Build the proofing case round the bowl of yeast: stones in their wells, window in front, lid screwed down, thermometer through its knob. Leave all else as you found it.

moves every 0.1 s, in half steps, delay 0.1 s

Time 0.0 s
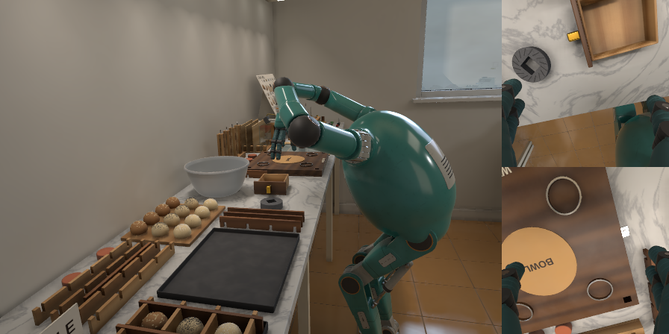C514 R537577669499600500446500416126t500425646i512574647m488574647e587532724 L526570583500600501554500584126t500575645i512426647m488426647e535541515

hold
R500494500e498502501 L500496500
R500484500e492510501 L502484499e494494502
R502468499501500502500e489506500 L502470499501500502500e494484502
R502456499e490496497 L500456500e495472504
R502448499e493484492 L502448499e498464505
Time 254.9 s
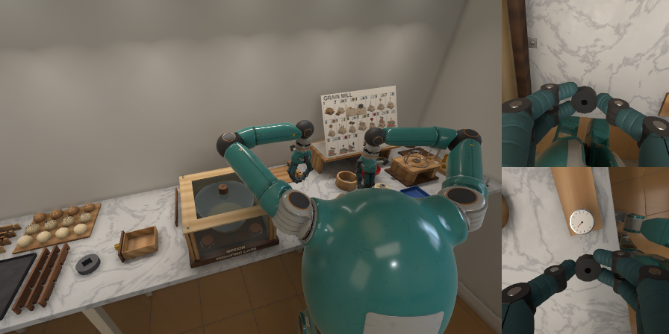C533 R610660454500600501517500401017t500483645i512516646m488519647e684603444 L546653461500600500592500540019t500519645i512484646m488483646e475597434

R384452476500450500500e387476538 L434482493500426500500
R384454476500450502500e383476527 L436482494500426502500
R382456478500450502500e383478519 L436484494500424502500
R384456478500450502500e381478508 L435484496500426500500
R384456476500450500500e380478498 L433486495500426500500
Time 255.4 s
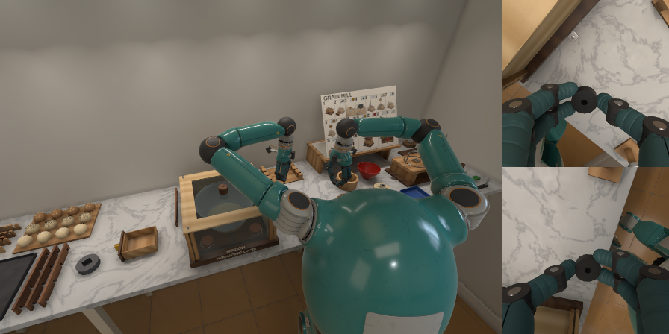C533 R578647447500600500560500420017t500483645i512516646m488519647e653597453 L528649459500600500544500590019t500519645i512484646m488483646e464594421

R382454476502450502500e382478488 L434484493500426500500
R384458476500450502500e384480478 L434482493500426500500
R394464479500452502500 L435484496500426502500
R406468481502456500500 L435484496500424502500
R431482487502466502500 L436486494500426500500
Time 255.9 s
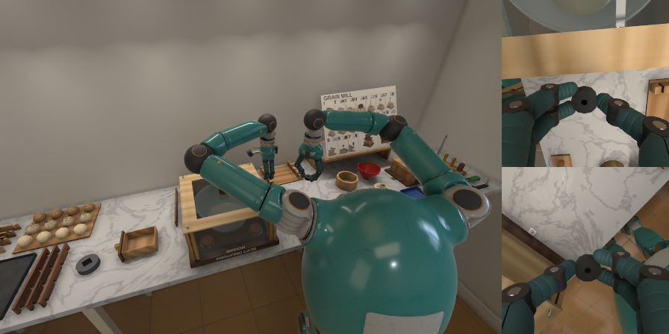C533 R547636440500600499590500456017t500483645i512516646m488519647e621592448 L510644458500600500477500597019t500519645i512484646m488483646e456593406

R455492490500478502500 L434484493500426500500
R478498497500488502500 L435482496500426502500
L435484496500426502500
L436484494500426500500
L434484493500426500500
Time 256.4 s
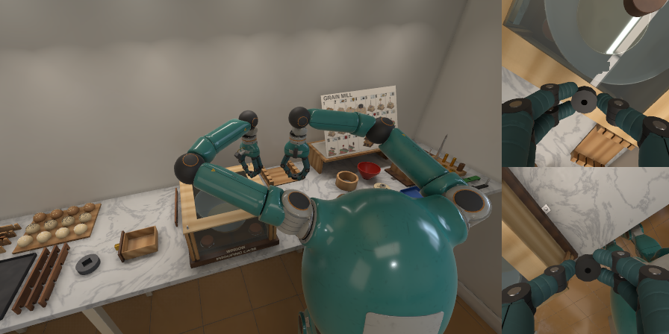C533 R536634438500600500596500474017t500483645i512516646m488519647e610591444 L492640456500600500419500559019t500519645i512484646m488483646e452594394

L433484495500426502500
L435486496500426502500
L435486496500426500500
L436486494500426500500
L438486494500426502500
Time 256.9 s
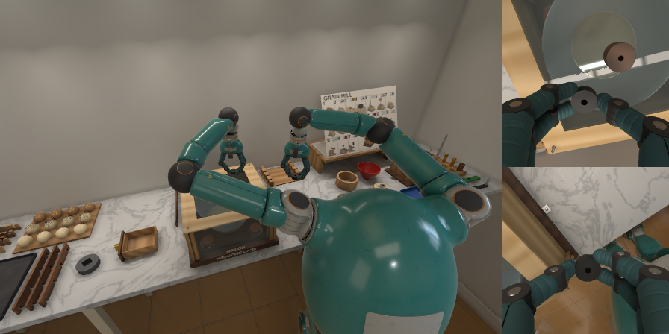C533 R536634438499600500596501473017t500483645i512516646m488519647e610591444 L475636455501600500400501494019t500519645i512484646m488483646e450595386

L440488495500426502500
L444490496500430502500
L452494495502440502500
L466500497502454500500
L480504498500468500500
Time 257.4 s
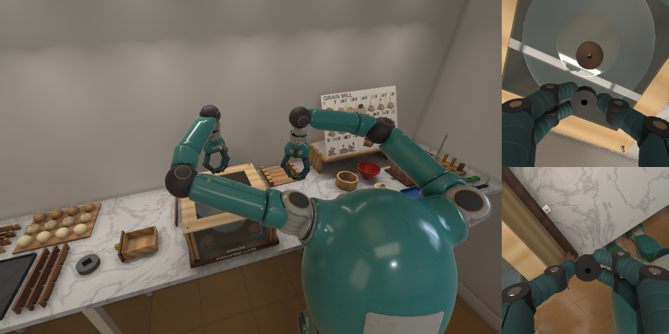C533 R536634438499600500596501473017t500483645i512516646m488519647e610591444 L459633453500600500424500434019t500519645i512484646m488483646e449595382

L492504500
L498502502500496500500
hold
hold
B500500501
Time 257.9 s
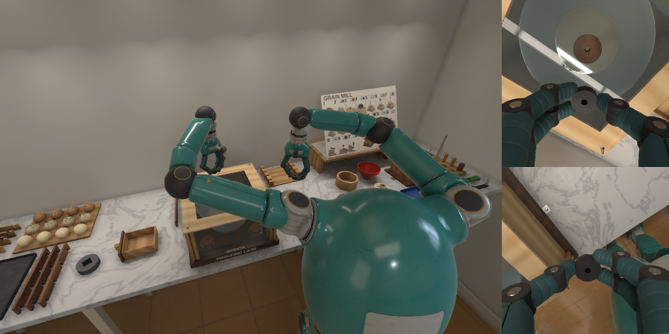C533 R537634438499600500596501473017t500483645i512516646m488519647e610591444 L456634453500600500435500424019t500519645i512484646m488483646e449596381

B500500509
B500500523
R500500498 B500500540
L500500498 B500499554
B501499563
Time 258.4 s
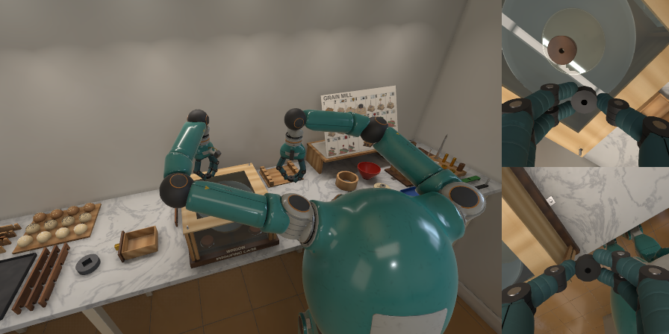C533 R531634433499600500598501482017t500483645i512516646m488519647e605591446 L450634442500600500442500419019t500519645i512484646m488483646e448596372

B501499568
B501499569
B500500565
B500500556
B500500543
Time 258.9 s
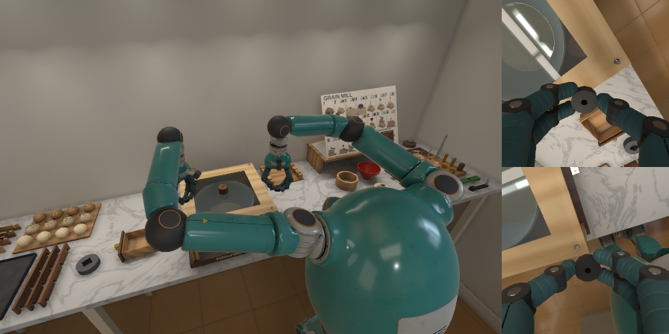C533 R517634418500600499600500506017t500483645i512516646m488519647e586591449 L436634407500600501463501407018t500519645i512484646m488483646e452596339

B500499528
B500500512
hold
hold
hold
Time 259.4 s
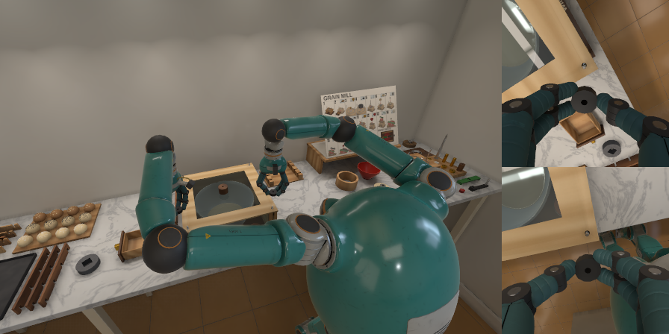C533 R514634414500600499599501513017t500483645i512516646m488519647e579591449 L434634396500600500470501405018t500519645i512484646m488483646e455596327

hold
hold
R502512498 L500512498
R503528497 L500526498
R505544497 L501540496
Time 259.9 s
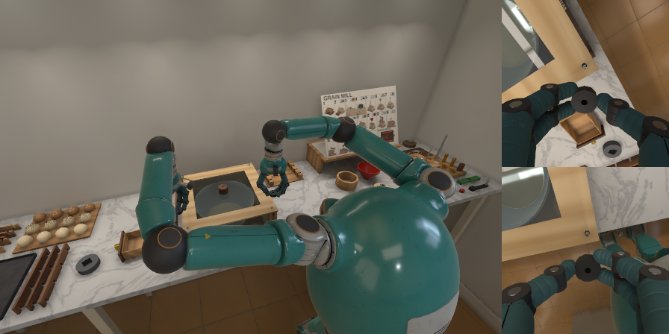C533 R514635413499600499599501513017t500483645i512516646m488519647e579592449 L434636396500600500470501405018t500519645i512484646m488483646e455596327

R502550498 L500546498
R500544500 L500540498
R500532500 L500530498
R500518500 L500516500
hold
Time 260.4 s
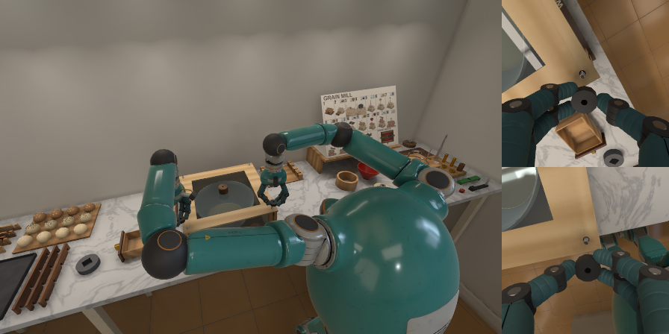C533 R514646413499600499599501513017t500483645i512516646m488519647e579598452 L434645396500600500470500405018t500519645i512484646m488483646e456596324

hold
hold
L515504499
L527508498498498500500
L523514497
L513518499
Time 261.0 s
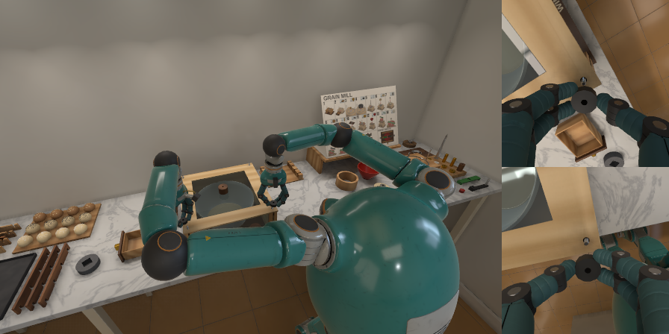C533 R514646413499600499599501513017t500483645i512516646m488519647e579599452 L437646396500600500471500404018t500519645i512484646m488483646e456596324

hold
L500504500
Lm500511496
hold
hold
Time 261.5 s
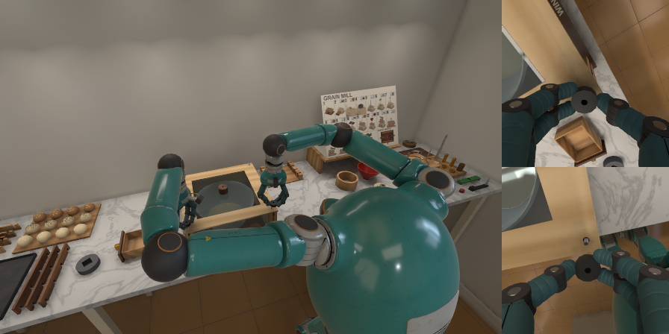C533 R514646413499600499599501513017t500483645i512516646m488519647e579599452 L438649395500600500471500404018t500519645i512484646m488483646e456596323

L500502500
L500504500
L498508500
L496508501
L498508500
L500508500
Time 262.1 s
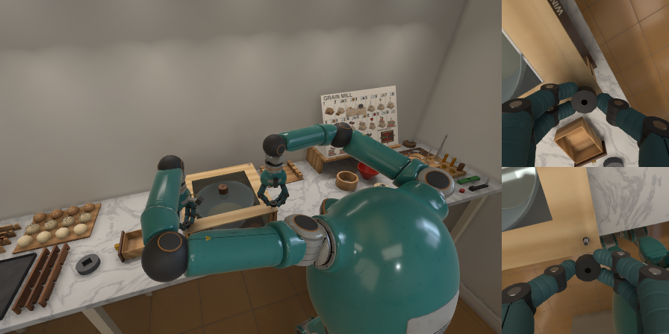C533 R514646413499600499599501513017t500483645i512516646m488519647e579599452 L438650396500600500471500404018t500519645i512484646m488483646e456596323

L500508500
L502508500
L502510500
L500510500
L500500500
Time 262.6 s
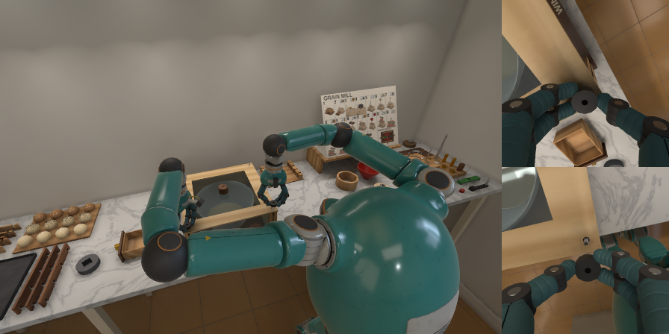C533 R514646413499600499599501513017t500483645i512516646m488519647e579598452 L438652396500600500471500404018t500520645i512484646m488484646e456597323

hold
hold
hold
hold
hold
R499504514
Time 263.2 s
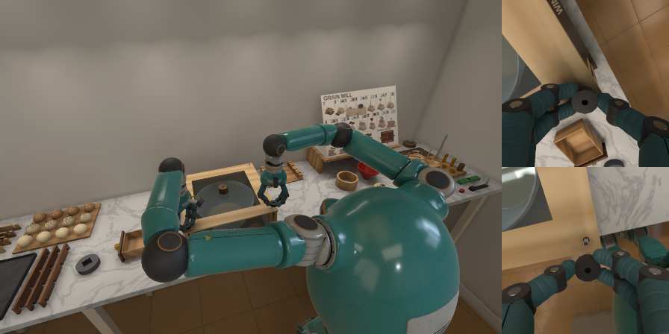C533 R514646413499600499599501513017t500483645i512516646m488519647e579599452 L438652396500600500471500404018t500520645i512485646m488484646e456597323

R496510528
R496516526500500498500
R497520514
R499514504
hold
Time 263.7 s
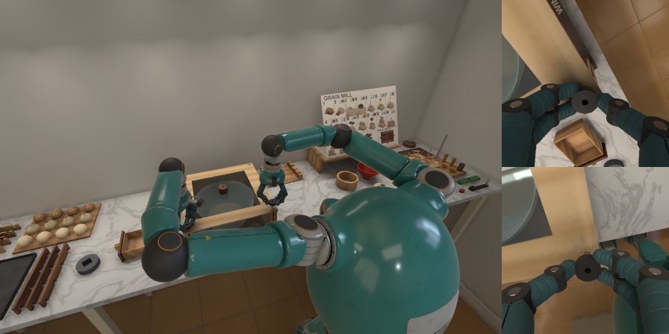C533 R514649417500600499599500513017t500483645i512516646m488519647e579601453 L438652396500600500471500404018t500520645i512485646m488484646e456597323

hold
hold
R500502500
R500504500
R500506498
R501508496
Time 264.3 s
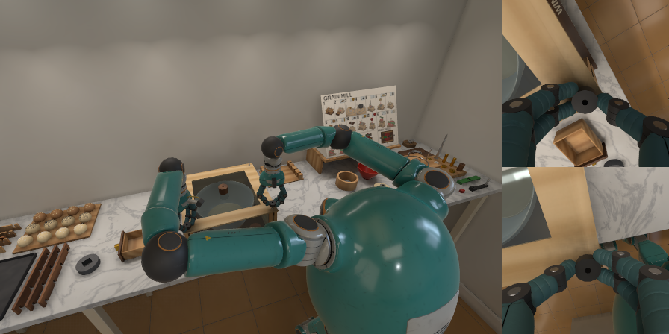C533 R514650418500600500599500513017t500483645i512516646m488519647e579601454 L438652396500600500471500404018t500520645i512485646m488484646e456597323

R500510498
R500508500
R500500500 L500500500
hold
hold
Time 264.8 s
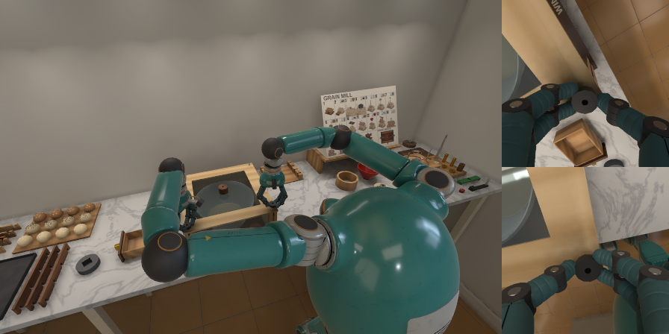C533 R514651417500600500599500513017t500483645i512516646m488519646e579602454 L438652396500600500471500404018t500520645i512485646m488484646e456597323

Lt500488496m500509497
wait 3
R500498498502500500500
R498496498
hold
hold
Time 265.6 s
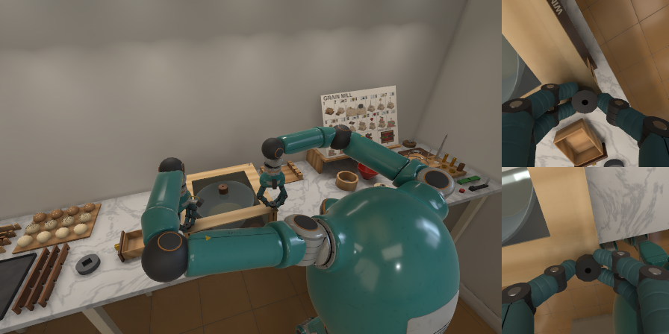C533 R514651417500600500599500513017t500483645i512516646m488519646e579601453 L438652396500600500471500404018t500520645i512485646m488484646e456597323

R500504502
R500510502
R500512500
R500512498
R500512498
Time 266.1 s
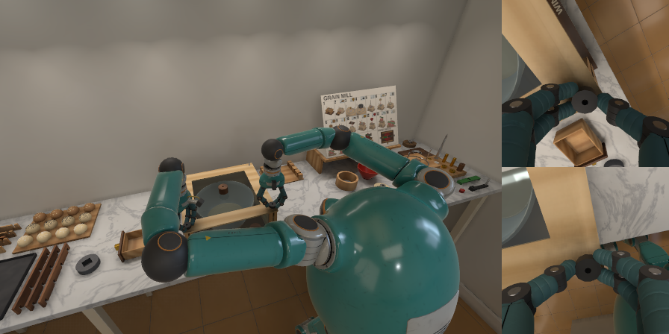C533 R513652417500600501599500513017t500483645i512516646m488519646e579602453 L438652396500600500471500404018t500520645i512485646m488484646e456597323

R500510500
R500500500
hold
hold
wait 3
R500500500500544500500 L500500500500546500500
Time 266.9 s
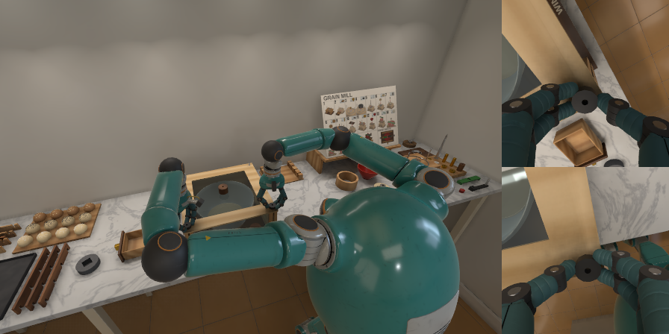C533 R514653417500600501599500513017t500483645i512516646m488519646e579603454 L438652396500600500471500404018t500520645i512485646m488484646e456597323

R500500500500590500500 L500500500500590500500
R500500500500608500500e501486496 L500500500500608500500
R500500500500610500500 L500500500500610500500
R500500500502610500500 L500500500500610498500
R498500500500608500500e503482497 L500500502500610498500
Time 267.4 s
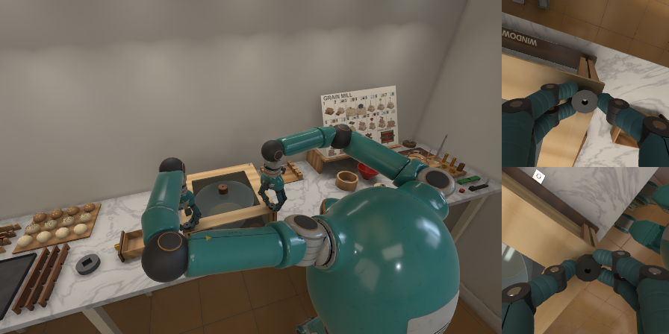C533 R514653417500600500577500436017t500483645i512516646m488519646e579601453 L438652396500600500410500457018t500520645i512484646m488484646e456596323

R498500500500608500500 L500500502500610500500
R500500502500610500500 L500500502500610500500
R498500500500610500500e503482497 L500500500500610500500
R498500500500610500500 L500500500500610500500
R498500500502610500500 L500500500500610500500
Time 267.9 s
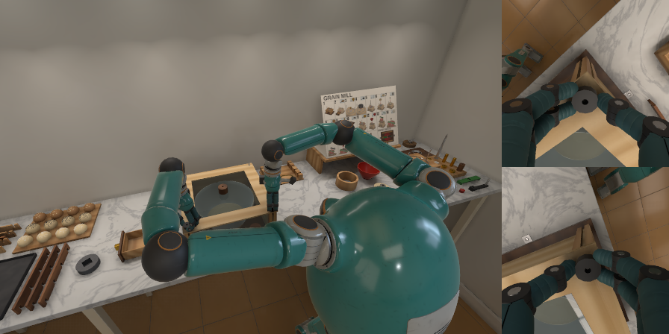C533 R514653417501600500487500401017t500483645i512516646m488519646e580596453 L438652396500600500416500554018t500520645i512484646m488484646e456596323

R498500500502610500500e504476493 L502500500500610498500
R496498499500610500500 L502500500500610498500
R498498502500610500500 L502500500500610500500
R498500502500610502500e504474491 L502500500500610500500
R498498502502610500500 L502500500500610498500
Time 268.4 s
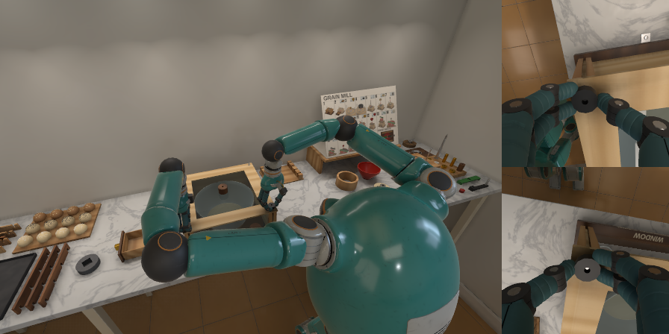C533 R514653417501600499409500459017t500482645i512515646m488518646e581591451 L438652396500600500502500600018t500520645i512484646m488484646e457596323

R498498500500610500500 L502500500500610498500
R498500500500610500500e503474488 L500500500500610500500
R498498502500608500500 L500500500500610500500
R498498502502608500500 L500500500500610498500
R498498500502610500500e503468478 L500498498500610498500
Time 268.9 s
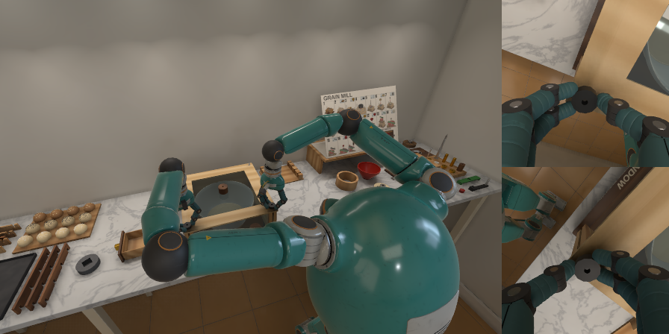C533 R514653417500600499417500555017t500482645i512515646m488518646e582584448 L438652396501600500586499551018t500519645i512484646m488484646e456596323

R498498500500610500500 L500500498500610500500
R498498500500610500500 L500500498500610500500
R500498500500610500500e502468474 L500500500500610498500
R500498500500608500500 L500500500500610498500
R500498498500608500500t500510497i500494498m500492498 L500500498500610500500t500491497i500506498m500506498
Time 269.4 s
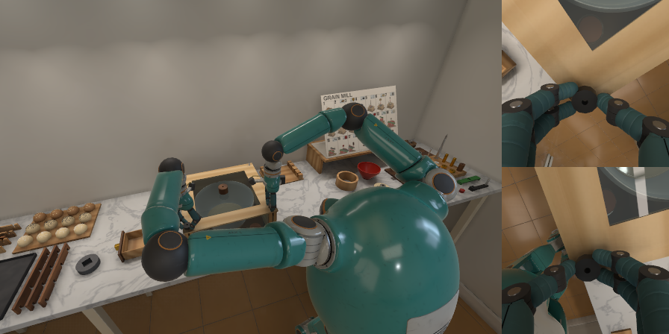C533 R514653417500600500503500600017t500482645i512515646m488518646e582576442 L438652396501600500589499454018t500520645i512484646m488484646e457596323

R500498498500608500500t500503499i500498499m500497499e499470467 L500500498500610500500t500497499i500502499m500502499
R500498498500602500500t500499500i500501500m500501500 L500500500500602498500t500501500i500499500m500499500
R498498498500566500500t500498500i500502500m500502500 L500500500500564498500t500502500i500498500m500498500
Rt500497500i500503500m500503500 L500500500500524500500t500503500i500497500m500497500
Rt500496500i500504500m500503500 L500500500t500504500i500497500m500496500
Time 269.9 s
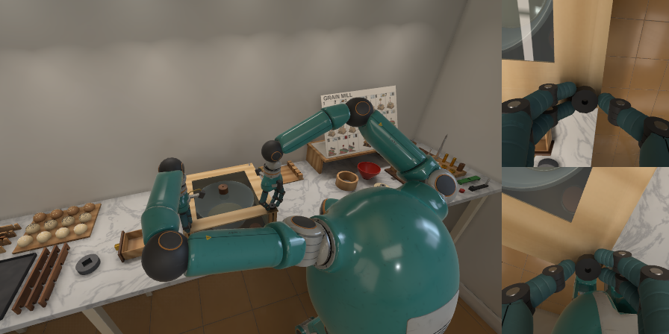C533 R513653417500600501574500568022t500481646i512518647m488521647e582570435 L438652396501600500529499404023t500522645i512482647m488482646e457596323

Rt500495500i500505500m500504500 Lt500502500i500496500
Ri500505500m500502500 L500500500500500500500i500496500m500497500
Rm500500499
Ri500501500m500499500
hold
Lm500499500
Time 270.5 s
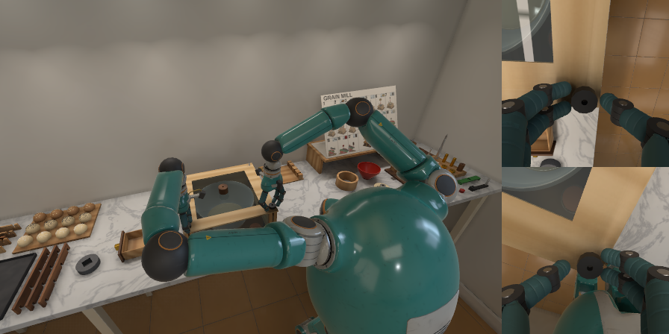C533 R513653417500600501573500568032t500475646i512524647m488524647e582570435 L438652396501600500529499404030t500524645i512477647m488477646e457596323

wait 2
R502500500500456500500 L500498500500454500500
R502498500500410500500 L500498500500408500500
R502498502500392500500e505524532 L500498500500388500500
R502498500500390500500 L500496500500386502500
R502498500500390500500 L500496500500388502500
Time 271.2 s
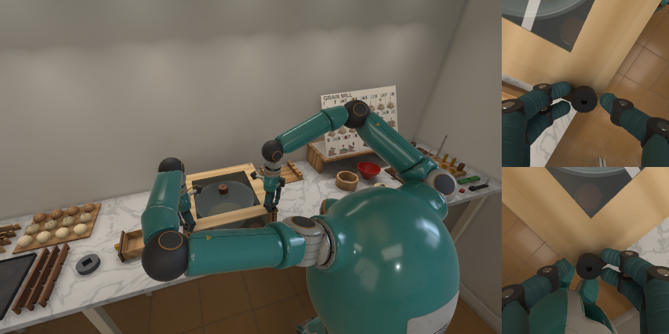C533 R514653417500600500529500596032t500475646i512524647m488523647e583574439 L438652396501600500574499433030t500524645i512477647m488476646e457596323

R502498500500390500500e502528527 L502498500500388500500
R502498502500390500500 L502500502500388500500
R502498500500390500500e500526520 L500500500500388500500
R500500500500390500500 L500500500500386500500
R500500500500390500500e498526516 L500498500500386500500
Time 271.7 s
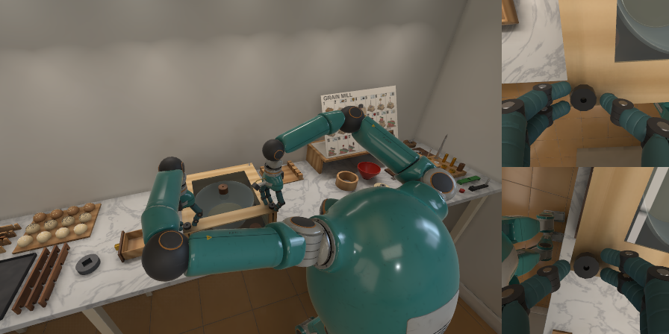C533 R514652417500600500434500575032t500475646i512524647m488523647e583581446 L439652396501600500596499529030t500524645i512477647m488476646e457596323

R502502502500390500500 L500500500500388502500
R502500502500390500500e499524514 L498500502500388502500
R502502500498390500500 L500502502500388500500
R500500500500390500500 L500500500500386500500
R500500502500390500500e496522507 L500500500500386500500
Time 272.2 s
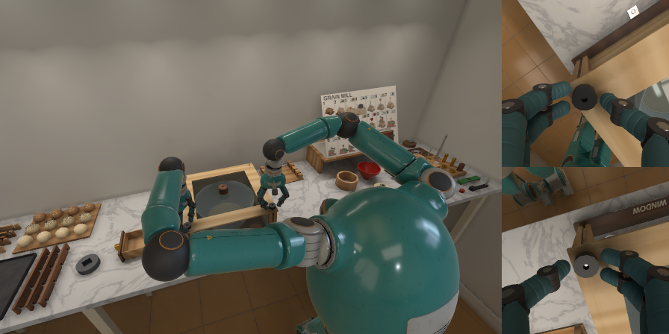C533 R514652417500600500402500482032t500475646i512524647m488523647e582589451 L438652396500600501522499597030t500524645i512477647m488476646e457595323

R500500500500390500500 L498500500500388500500
R500500500500390500500 L498500500500388500500
R500502500500390500500e495520505 L500500500498388500500
R500500502500390500500 L500500500498386500500
R500500502500390500500 L500500498500386502500
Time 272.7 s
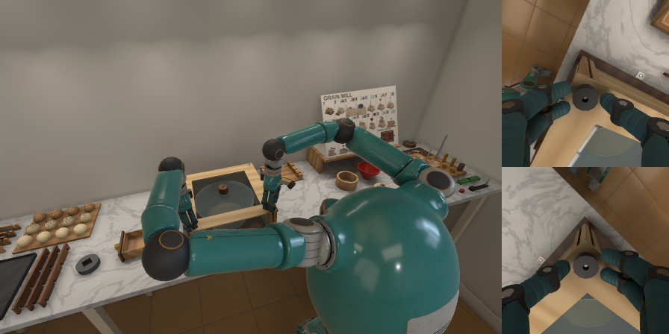C533 R514652417500600500463500407032t500475646i512524647m488523647e581595453 L438651396500600501427500568030t500524645i512477647m488476646e457595323

R498500500500390500500e496516501 L500500498500388502500e498506498
R500502498500390500500 L500500500500388500500
R498502498500390500500 L500500500500388500500
R500502500500390500500e496514501 L500502498498386500500
R500502500500390500500 L500500498500386500500
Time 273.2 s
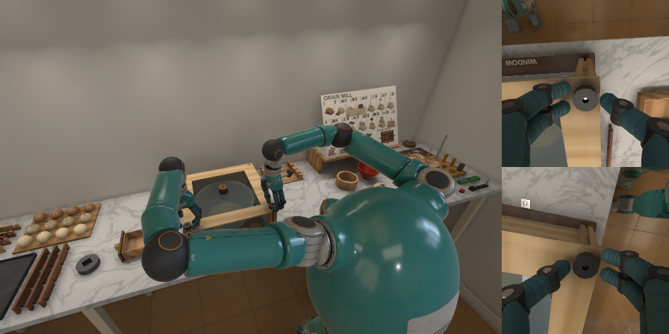C533 R514653417500600500560500420032t500475646i512524647m488523647e580600454 L438652396500600500404500471030t500524645i512477647m488476646e457596323

R500500500500390500500t500505500i500495500m500495500 L500502498500388500500t500496500i500504500m500504500
R500502498500390500500t500506500i500494500e496512501 L500502500500388502500t500495500i500505500
R498502500500398500500t500506500m500495500 L500502500500396502500i500505500m500504500
R500502500500434500500t500501500i500494500m500494500 L502502500500434500500t500495500i500505500m500504500
Ri500494500m500494500 L502500500500474500500t500501500i500505500m500504500
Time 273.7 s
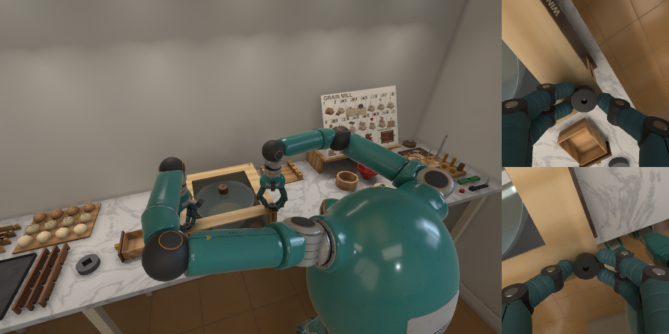C533 R514653417500600501600500507023t500479646i512519647m488519647e579604454 L438652395500600499475499403023t500520645i512481647m488480646e457596323

Ri500494500m500500499 L500498500t500501500i500499500m500501500
Rt500505498i500498499m500498499 Lt500494498i500503499m500503499
R500500500500508500500t500511497i500496498m500495498 L500500500500508500500t500488496i500506498m500506498
R500500500500546500500t500513496i500495497m500493498 L500500500500548498500t500486495i500510497m500510497
R500500500500586500500t500511496i500494497e502486498 L500500500500590498500i500510496
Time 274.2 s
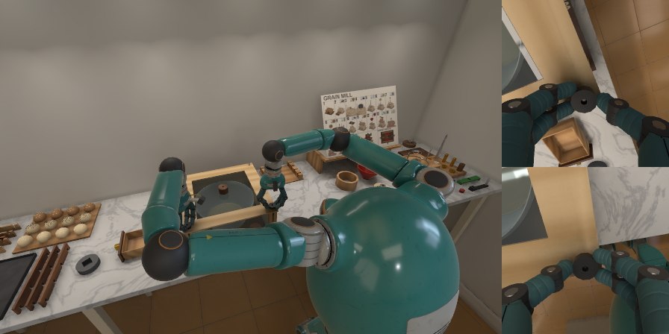C533 R514653417500600501599500516020t500480646i512516647m488517647e579604454 L438652395500600499484499401020t500519645i512483647m488481646e457596323

R500500500500606500500i500493497m500492497 L500500500500608500500t500488495i500511496m500510496
R500498500500610500500 L500498500500612500500m500510497
R502498500500610500500e502484498 L500498502500612500500i500510497
R502498500500610500500 L500498502500612498500m500509497
R502498500500610500500 L502498500500614498500
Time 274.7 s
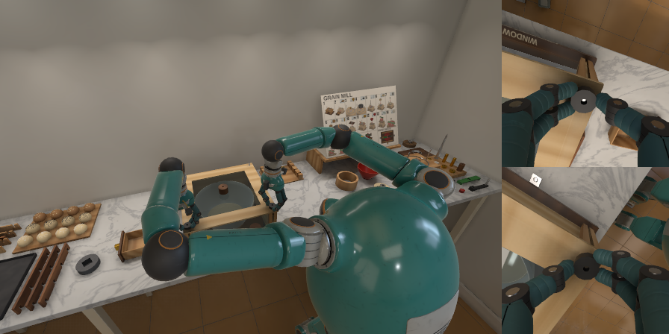C533 R514653417501600500573500432018t500481645i512516646m488517646e580601454 L438652395500600500411500454018t500518645i512484646m488482646e457596323

R502498500500610500500e503482497 L502500500500614500500
R500498500500610500500 L502498500502614500500
R500498500500610500500 L502498500500612500500
R502498500500610500500e503478495 L502500500500612500500
R502498500500610500500 L502498500500612498500
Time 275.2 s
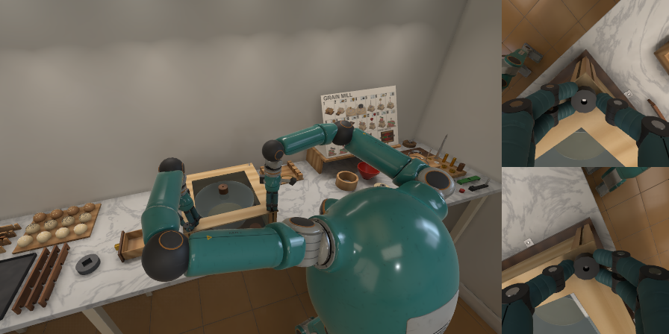C533 R514653417500600500480500402018t500481645i512516646m488517646e581597453 L438652396500600500416500554018t500519645i512484647m488483646e457595323

R502498498500610500500 L502498500500612498500
R500498498500610500500e504474491 L504500501500614500500
R500498498500610498500 L504498501500614500500
R500498498500610500500 L502498498500614500500
R500498498500610500500e504474491 L502500498500612498500
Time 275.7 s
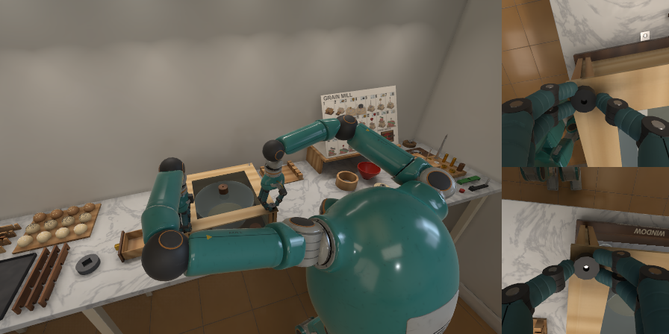C533 R514653417500600500406500466018t500481645i512516646m488517646e582590451 L438652396500600501505499600018t500518645i512484647m488483646e457595323

R502498498500610500500 L502498498500612498500
R500498498500610500500 L502498498500612500500
R500496498500612500500e504468482 L500498498500614500500
R500496498500610500500 L500498498500614500500
R500498498500610500500 L500498498500614498500
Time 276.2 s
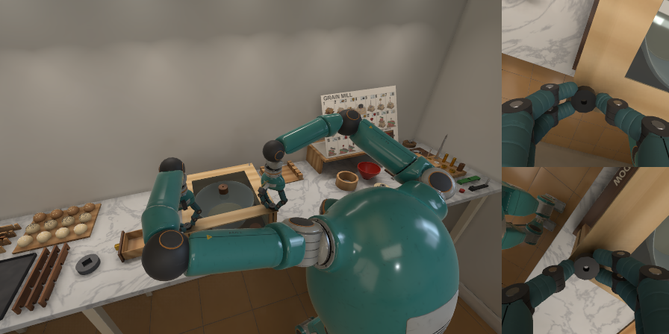C533 R514653417500600500422500562018t500481645i512516646m488517646e583583448 L439652396501600500589499546018t500518645i512484647m488483646e457595323

R500498498500610500500t500512496i500492497m500491497e501468476 L500498498500612498500
R500496498500610500500t500513495i500491497m500490497 L500498500500612500500
R498496498500610500500i500490497m500489497 L500498500502612500500
R500496500500610500500t500510496i500492497m500492497e500470471 L500498498500614498500t500490497i500507497m500507498e498506500
R500496500500610500500t500503499i500497499m500497499 L500498498500614498500t500497499i500503499m500502499
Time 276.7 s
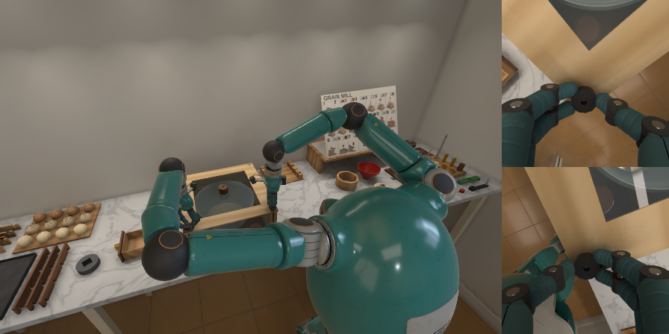C533 R514653417500600500512500599018t500481645i512516647m488517647e583576442 L439652396501600500585499447018t500518645i512484647m488482646e457595323

R500496498500602500500t500499500i500501500m500501500 L500498500500606500500t500501500i500499500m500499500
R500496498500566500500t500498500i500502500m500502500 L500498498500566500500t500502500i500498500m500498500
Rt500497500i500503500m500503500 L500500500500524500500t500503500i500497500m500497500
R500500500t500496500i500504500m500504500 L500500500t500504500i500496500m500496500
Ri500505500m500504500 Lt500502500
